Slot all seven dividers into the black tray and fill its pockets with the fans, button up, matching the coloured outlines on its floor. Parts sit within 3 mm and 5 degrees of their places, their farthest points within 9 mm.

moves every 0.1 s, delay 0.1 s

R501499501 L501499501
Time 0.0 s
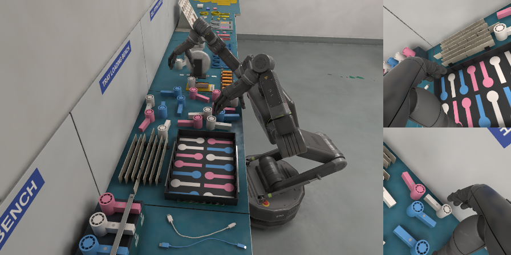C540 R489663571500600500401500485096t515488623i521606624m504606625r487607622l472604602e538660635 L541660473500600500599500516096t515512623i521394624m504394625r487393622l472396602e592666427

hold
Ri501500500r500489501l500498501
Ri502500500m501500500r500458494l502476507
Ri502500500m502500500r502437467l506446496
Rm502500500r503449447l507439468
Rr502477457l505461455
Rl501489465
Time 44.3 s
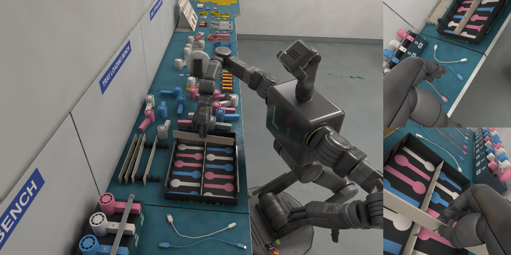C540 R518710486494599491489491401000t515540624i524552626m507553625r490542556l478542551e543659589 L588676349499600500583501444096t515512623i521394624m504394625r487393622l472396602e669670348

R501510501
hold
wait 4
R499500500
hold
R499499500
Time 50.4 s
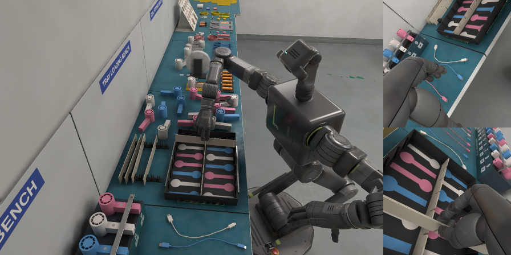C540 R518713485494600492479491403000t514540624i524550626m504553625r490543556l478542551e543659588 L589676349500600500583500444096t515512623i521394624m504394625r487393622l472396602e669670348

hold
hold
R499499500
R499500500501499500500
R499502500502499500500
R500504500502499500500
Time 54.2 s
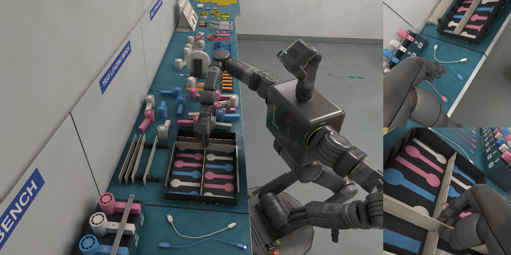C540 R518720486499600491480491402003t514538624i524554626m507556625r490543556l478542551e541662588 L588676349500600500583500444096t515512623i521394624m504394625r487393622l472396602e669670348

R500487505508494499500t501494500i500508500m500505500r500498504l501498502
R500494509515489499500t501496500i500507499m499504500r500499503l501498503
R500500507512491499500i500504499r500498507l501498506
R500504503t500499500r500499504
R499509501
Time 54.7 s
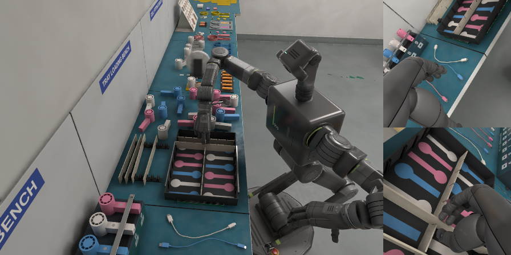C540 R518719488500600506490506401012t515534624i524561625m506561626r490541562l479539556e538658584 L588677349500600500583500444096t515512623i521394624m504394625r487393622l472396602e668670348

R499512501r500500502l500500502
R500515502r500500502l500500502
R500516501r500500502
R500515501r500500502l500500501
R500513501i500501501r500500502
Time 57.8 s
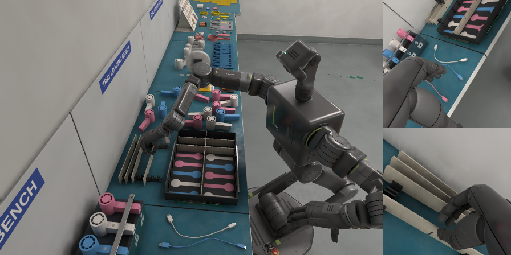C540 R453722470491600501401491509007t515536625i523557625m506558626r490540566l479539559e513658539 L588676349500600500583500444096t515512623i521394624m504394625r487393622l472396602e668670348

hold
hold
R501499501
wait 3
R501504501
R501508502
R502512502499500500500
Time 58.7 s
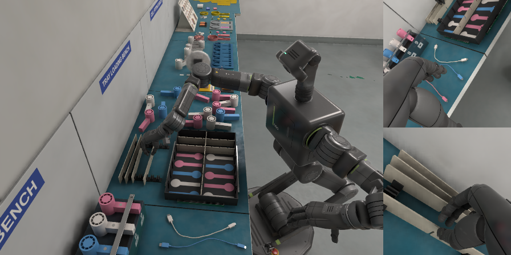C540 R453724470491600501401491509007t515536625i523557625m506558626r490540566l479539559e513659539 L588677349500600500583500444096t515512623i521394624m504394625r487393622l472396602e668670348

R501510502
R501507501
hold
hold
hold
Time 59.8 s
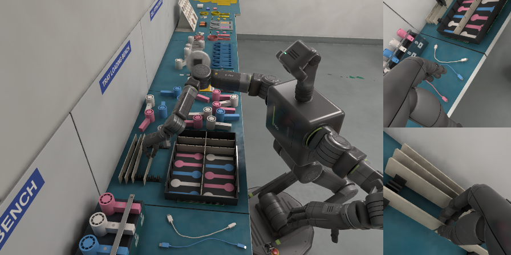C540 R454727470491600501401491509000t515540625i523554625m507554626r490540565l479539559e513661539 L588677349500600500583500444096t515512623i521394624m504394625r487393622l472396602e668671348

R500495501t503526488i498488495m499488493r500500497l501500497
R500488501i498488495r500500497
R500477501l501501498e502487502
R501466501r500500497l500500498e503481503
R508459501500496500500l500500498e505478509
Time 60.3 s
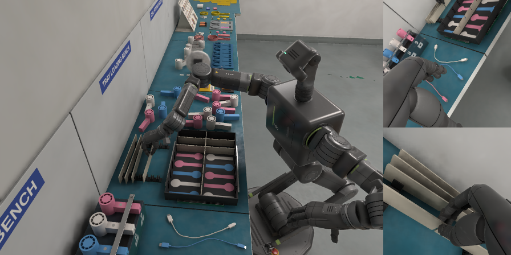C540 R453719470491600501401491509000t515541624i524554625m509554625r491540561l479540555e513656539 L588676349500600500583500444096t515512623i521394624m504394625r487393622l472396602e668670348

R520459502501487500500m496487493r500500497l500500498
R534469503501476499500
R547484503501466499500r499501498l500501498
R554496503500461499500e517499544
R557499503500460499500
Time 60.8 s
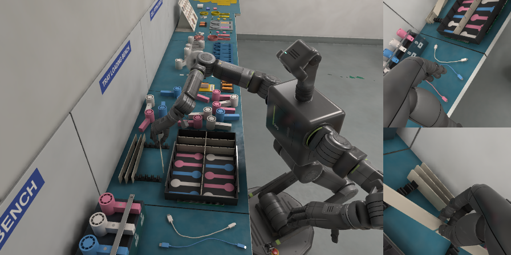C540 R471707471492600498406492466000t514541624i524554625m503553625r490541558l479541552e519651556 L588677349500600500583500444096t515512623i521394624m504394625r487393622l472396602e668670348

R557500502500459499500m502488493r500501499l500501499
R557500502500459500500
R557500502500459500500
R557500502500459500500r500501499e516503525
R555501502500460500500e513503519
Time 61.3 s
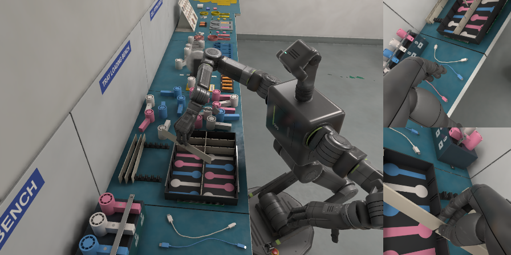C540 R500707471494600494451492413000t514541624i524554625m504553625r490542557l478542551e528653572 L588677349500600500583500444096t515512623i521394624m504394625r487393622l472396602e668670348

R552504502499462501500e510506514
R540509501499470501500e505508508
R522516501499483500500e501509503
R508516501500494499500
hold
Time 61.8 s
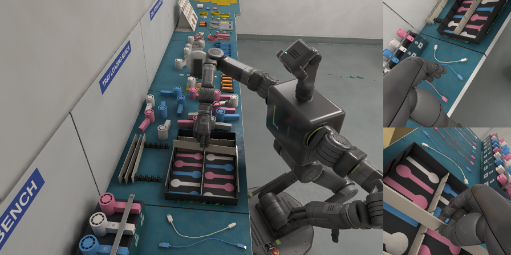C540 R517712472495600491490491401000t514541624i524554625m504553625r490542556l478542551e531656576 L588676349500600500583500444096t515512623i521394624m504394625r487393622l472396602e669670348

hold
hold
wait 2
R499500500
hold
hold
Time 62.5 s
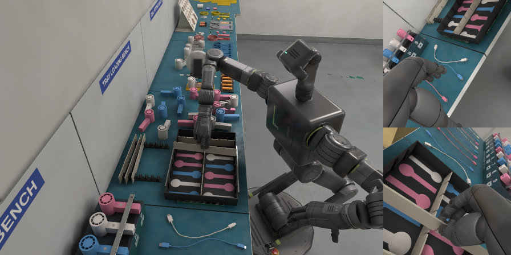C540 R517713471496600492490491401000t514541624i524554625m504553625r490542556l478542551e530657576 L588676349500600500583500444096t515512623i521394624m504394625r487393622l472396602e669670348

R499500501
Rt502525488i497487494r500501499
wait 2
R500501501501499499500
R500503501502498499500
R500504501
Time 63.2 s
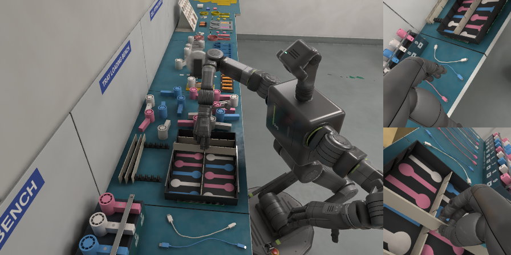C540 R517713472496600492491492401000t514541624i524553625m504553625r490543556l478542551e530657576 L588676349500600500583500444096t515512623i521394624m504394625r487393622l472396602e669670348

R500505501
R501506501
R501508501500500501500
R502506500
R502503500500500500500
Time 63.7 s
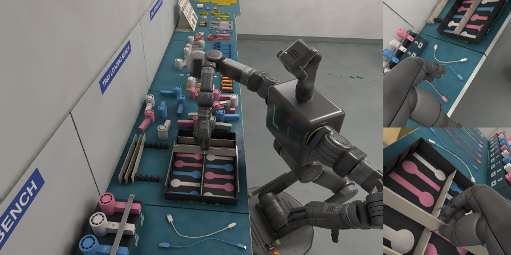C540 R517717472496600494492493401000t514541624i524553625m504553625r490543556l478542551e529658575 L588676349500600500583500444096t515512623i521394624m504394625r487393622l472396602e669670348

R501502501500500498500
R500503501500500497500
R499505501500500496500
R498506501500500496500
R498507502500500497500
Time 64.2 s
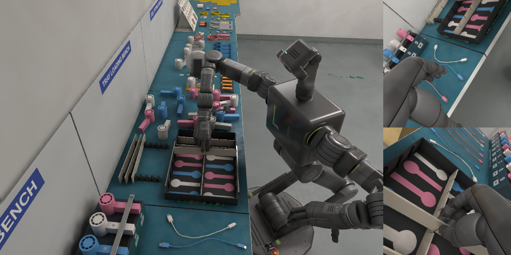C540 R517717471500600493492493401000t514541624i524553625m504553625r490543556l478542551e529659575 L589676349500600500583501444096t515512623i521394624m504394625r487393622l472396602e669670348

hold
R499506502
hold
hold
R499501502
R499495502500501500500
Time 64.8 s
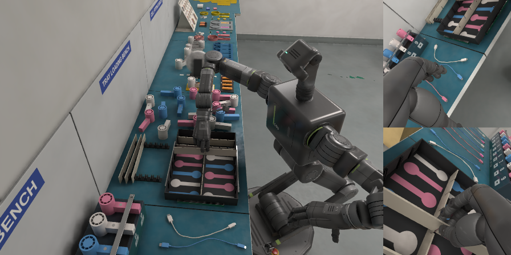C540 R517717471501600493492493401000t514541624i524553625m504553625r490543556l478542551e529659575 L589677349500600500583500444096t515512623i521394624m504394625r487393622l472396602e669670348

R499490502499502502500
R499486501498503504500
R500490501i496487494m501487493
R501495500499501502500
hold
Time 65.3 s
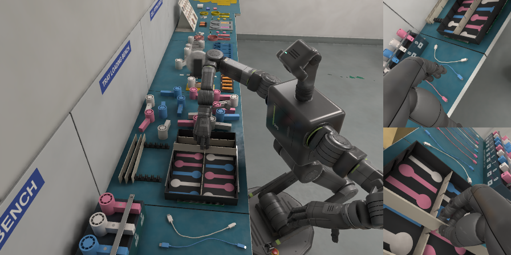C540 R517713471497600491489491401000t514541624i523553625m503553625r490543556l478542551e530658576 L588676349500600500583500444096t515512623i521394624m504394625r487393622l472396602e669670348

hold
R499500501t502525488m502486492
R499501501501500500500
R500502501503499500500m501488494
R500504500503498500500m497493497e496495494
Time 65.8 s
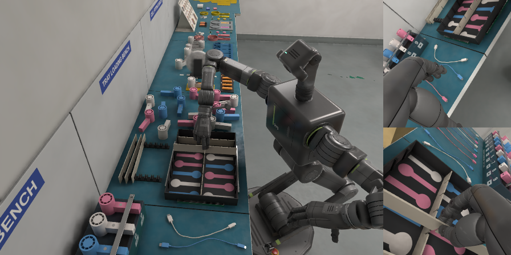C540 R517713472497600493489492401000t514541624i523552625m509553625r490543556l478542551e530657576 L588676349500600500583500444096t515512623i521394624m504394625r487393622l472396602e669670348

R500504500
R499505501i497488495m497491496
R500507501t503525489m498488494
R501507501500500501500
R503505501
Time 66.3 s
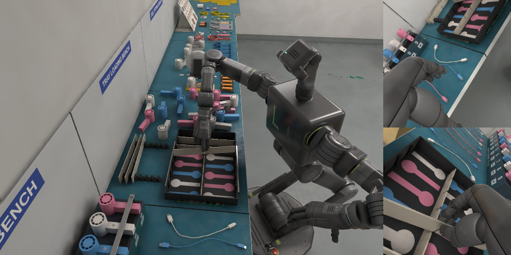C540 R517717471496600494491494401000t513542624i522552625m508555626r490543556l478542551e529657575 L588676349500600500583500444096t515512623i521394624m504394625r487393622l472396602e669670348

R502503501500500499500
R500503501499500497500
R498503500499500496500
R498504501499500496500t504525489i499489495
R499503501500500497500
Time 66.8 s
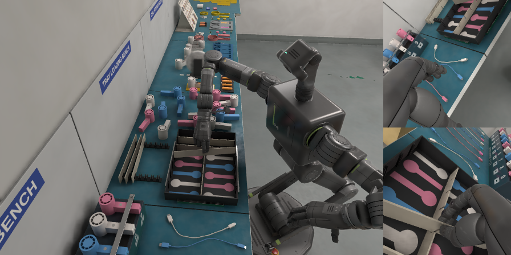C540 R517718471501600493490493401000t513542624i523552625m509555626r490543556l478542551e529659575 L588676349500600500583500444096t515512623i521394624m504394625r487393622l472396602e669670348

R499502501
Rt505525489i497489495m497487493
hold
hold
R500495501
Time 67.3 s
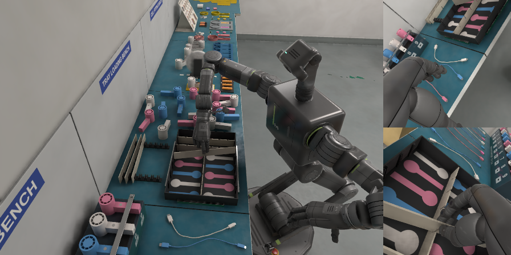C540 R517719471502600494490494401000t514542624i524552625m509555626r490543556l478542551e529659574 L588676349500600500583500444096t515512623i521394624m504394625r487393622l472396602e669670348

R500489501500502500500
R499487501499505502500
R500490501498509503500
R500493502498511503500
R500495502498511503500t506525488m496486492
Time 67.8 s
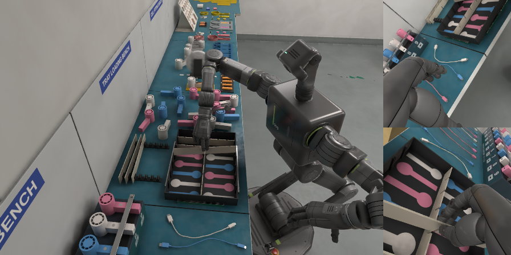C540 R517714472497600492478491403000t514541624i524552625m508555626r490543556l478542551e530657576 L588676349500600500583500444096t515512623i521394624m504394625r487393622l472396602e669670348

R500495501498509503500
R500496501498508503500
Rm502485492
hold
hold
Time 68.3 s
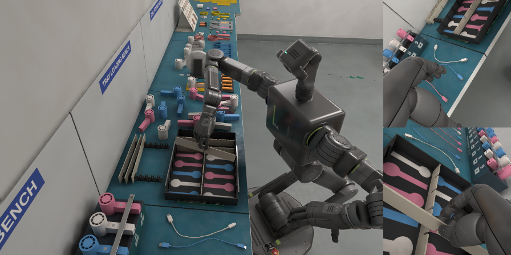C540 R517713472493599490470488405000t515541624i524553625m502552624r490543556l478542551e531657577 L588676349500600500583500444096t515512623i521394624m504394625r487393622l472396602e669670348

R499499501501497499500t504525489m503488493e499496497
R499499500501494499500t504522491i497489496m503489494e499493498
R499499500502492499500t503520492i497490496m502491495
R500499500502491499500t502519492i497491496m499494496
R500499500502490499500t501518493i498491496m499495497
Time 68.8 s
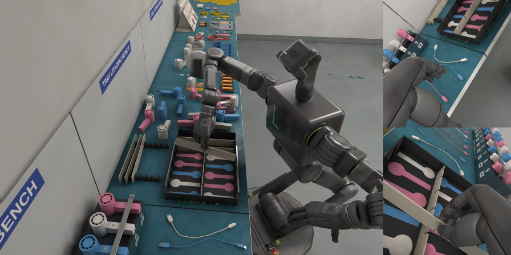C540 R517713472496600492479491403000t516540624i523554625m507553625r490543556l478542551e531655576 L588676349500600500583500444096t515512623i521394624m504394625r487393622l472396602e668670348

R499499500502490499500i498492496m499494497
R499500500502491499500t501517494i499492497
R499500500501492499500t501516494
R500499501501495499500
R500499501
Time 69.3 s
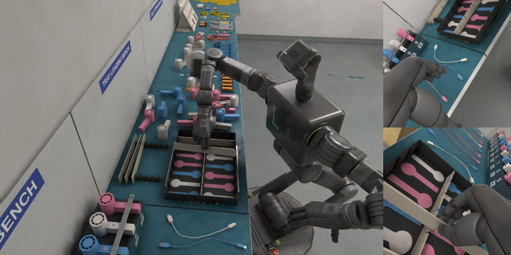C540 R517713471498600495494495400000t516541624i524554625m506554625r490543556l478542551e529655574 L588676349500600500583500444096t515512623i521394624m504394625r487393622l472396602e668670348

hold
hold
R499503501500500501500t500515495
R499506501
R500509501500499502500
R501508501
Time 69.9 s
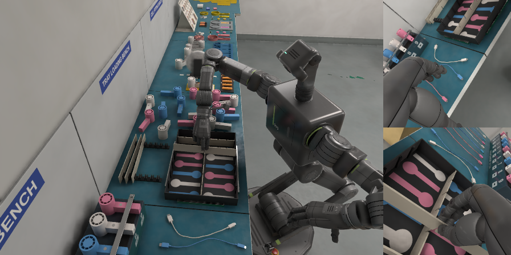C540 R516715471497600495494495400000t515541625i524554625m506554625r490543556l478542551e529656574 L588676349500600500583500444096t515512623i521394624m504394625r487393622l472396602e668670348

R502506501500500501500
R502503501t500515494
R501503501500500498500
R500503501500500496500
R499504501499500496500
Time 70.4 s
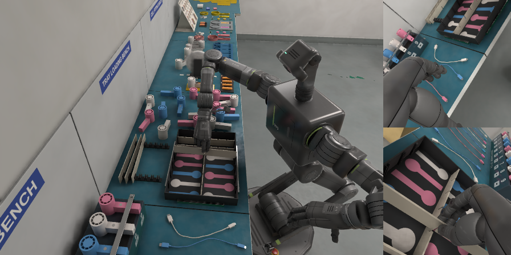C540 R517718471498600495494495400000t515541625i524554625m506554625r490543556l478542551e529657574 L588676349500600500583500444096t515512623i521394624m504394625r487393622l472396602e668670348

R498504501499500496500
hold
hold
hold
R499502501
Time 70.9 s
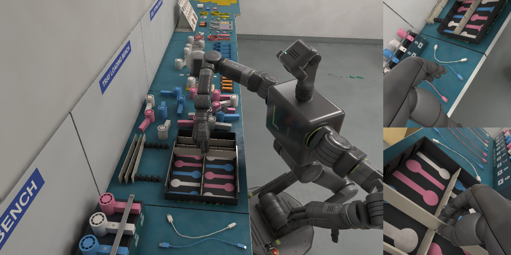C540 R517719471502600494494494400000t515541625i524554625m506554625r490543556l478542551e528658574 L588676349500600500583500444096t515512623i521394624m504394625r487393622l472396602e668670348

R499504501
R499509501
R499512501
R500511501
hold
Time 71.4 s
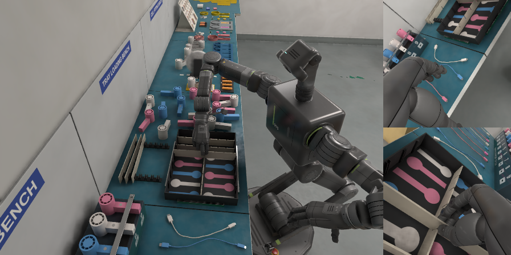C540 R516723471502600494494494400000t515541625i524554625m506554625r490543556l478542551e528660573 L588676349500600500583500444096t515512623i521394624m504394625r487393622l472396602e668670348

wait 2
R500500501t500511496i498494498m500495498
R499499501t500504499i499498499m500498499
R499497501t500499500i500501500m500501500e500495499
R499494501t500499500m500501500
R500488501t500498500i500502500m500502500
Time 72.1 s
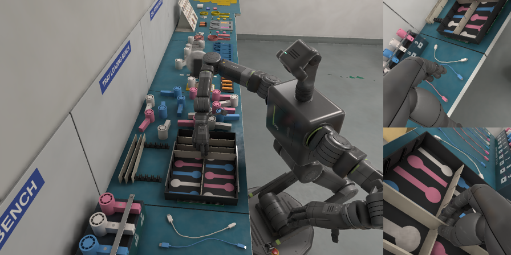C540 R516722471502600494494494400002t515539625i524556626m507555626r490543556l478542551e528659573 L588676349500600500583500444096t515512623i521394624m504394625r487393622l472396602e668670348

R501484502501501500500t500498500i500502500m500502500
R502487505506502500500t500494500i500505500m500505500r500499501l500499501
R502495508511504501500i500504500r500499502l500498504
R501501507510503501500r500498506l500499503
R500505504r500499504l501499505
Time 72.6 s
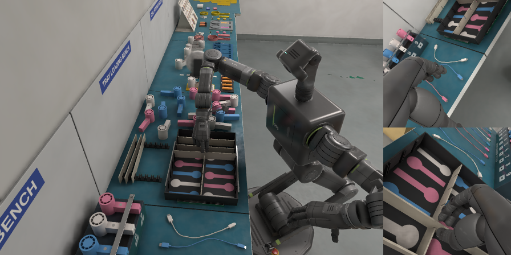C540 R517718474501600505490505401012t515533625i524560626m507560626r490542558l478540554e527655572 L588676349500600500583500444096t515512623i521394624m504394625r487393622l472396602e668670348

R500509502
R500512501r500498503l501499504
R500514501r500498503
R500514501m499501500r500499503
R500514501l500500501
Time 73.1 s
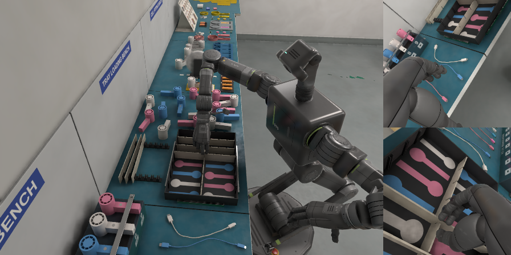C540 R517723474501600506490506401012t515533625i524560625m507560625r490539563l479539559e526657571 L588676349500600500583500444096t515512623i521394624m504394625r487393622l472396602e668670348

R500512501r500501502
hold
Rt500501499i501504501
Ri501505501m501502501
hold
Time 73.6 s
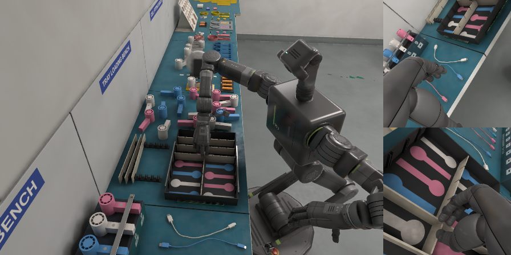C540 R517724474500600505490505401012t515532624i523558624m506559624r490540566l479539559e526657571 L589677349500600500583501444096t515512623i521394624m504394625r487393622l472396602e668670348

Ri501506503
Ri501507503m501503502
R500505503t500504500i501501502m500499501
R500497504t500504499i500503500m500499500e501494500
R493486503501504500500t501509498i500499500m499496499r500500498l500501498
R481472501500510502500t501513496i499495498m499494498r500500497l501500497
R464472500499520505500l501500497
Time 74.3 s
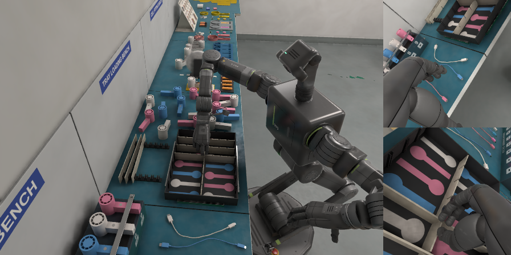C540 R515721474501600506486506401003t516539623i523558625m506557624r490540565l479539558e527654571 L588676349500600500583500444096t515512623i521394624m504394625r487393622l472396602e668670348

R445484500498531507500t499494502i500501501m501502501r500500502l500500502
R433496500497538508500t499494502m501502501l500500502e492495486
R428500500496541508500i500501501r499501500l500501500e488497480
R429500500495540508500t500496501m500501501r500500501l500500501e486501477
R429500500495540508500r500500501e483505471
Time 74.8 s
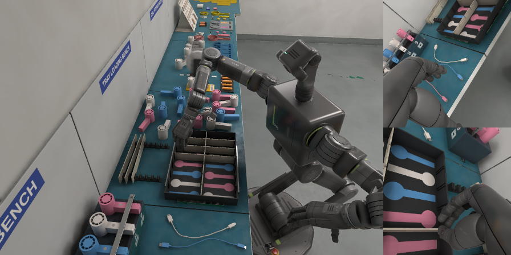C540 R485715474492600504434497425003t515539623i523557625m507556624r490540564l479540558e523652565 L588677349500600500583500444096t515512623i521394624m504394625r487393622l472396602e668670348

R429500500494541508500i501500500e482507467
R429500500493541508500e481508460
R430501500492539509500
R435506500492537508500
R451512500494528506500
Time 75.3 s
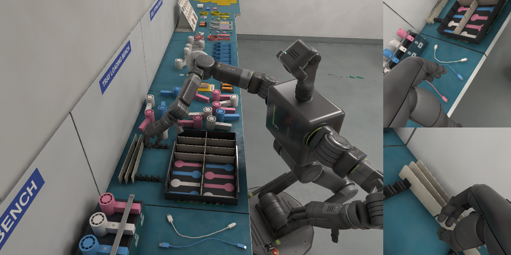C540 R446716473480598501402480491006t515536624i524557625m506557625r490540566l479539560e514657545 L588677349500600500583500444096t515512623i521394624m504394625r487393622l472396602e668670348

R473517500496516504500
R491516501
R500508502500501501500
R501501501e500498498
Re500496498
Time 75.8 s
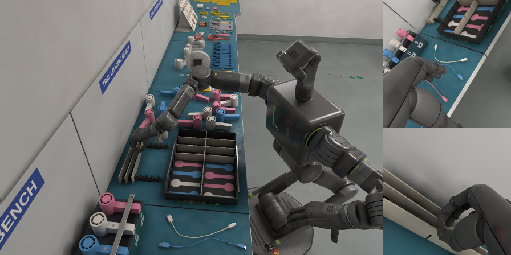C540 R439721473477597501403477506006t515536624i524557625m506557625r490540566l479539560e513661539 L588676349500600500583500444096t515512623i521394624m504394625r487393622l472396602e668670348

hold
hold
hold
hold
R501499502
hold
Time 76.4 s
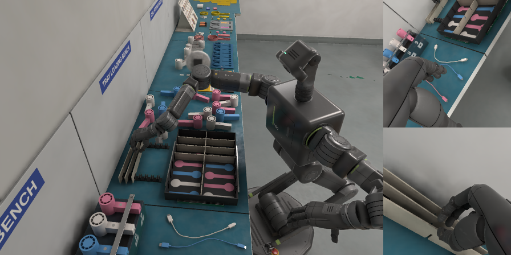C540 R439721473477597501403477506006t515536624i524557625m506557625r490540566l479539560e513661539 L588677349500600500583500444096t515512623i521394624m504394625r487393622l472396602e668670348

hold
R501499501
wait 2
R501504501500500501500
R501510501500500502500
R501514501500500502500
R501512501500499503500
